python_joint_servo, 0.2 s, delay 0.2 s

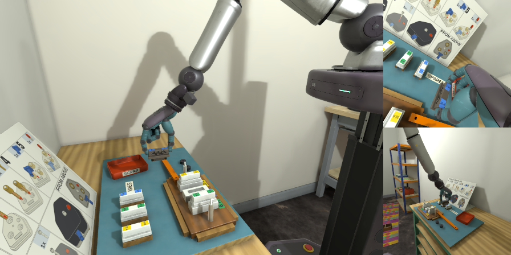R joints 24 60 19 94 -4 -7 -24, 624 -41 907, 0 0 -100, 99 16 0, 37, tips 16 11 124, 17 80 126, 6 45 63, -10 43 56, -22 42 51. Torso joints 827. Camera 566 554 1180, -8 -94 -33, -100 8 -1
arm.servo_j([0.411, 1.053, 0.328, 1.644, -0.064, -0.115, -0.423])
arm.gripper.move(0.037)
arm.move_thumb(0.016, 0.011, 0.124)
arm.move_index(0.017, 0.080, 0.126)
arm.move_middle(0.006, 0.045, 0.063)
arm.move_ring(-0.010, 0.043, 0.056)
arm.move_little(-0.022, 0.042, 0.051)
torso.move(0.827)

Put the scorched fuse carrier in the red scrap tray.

arm.servo_j([0.444, 1.208, 0.320, 1.230, -0.075, 0.136, -0.422])
arm.gripper.move(0.022)
arm.move_thumb(0.019, 0.047, 0.116)
arm.move_index(0.019, 0.045, 0.117)
arm.move_middle(0.006, 0.044, 0.063)
arm.move_ring(-0.011, 0.043, 0.056)
arm.move_little(-0.021, 0.041, 0.052)
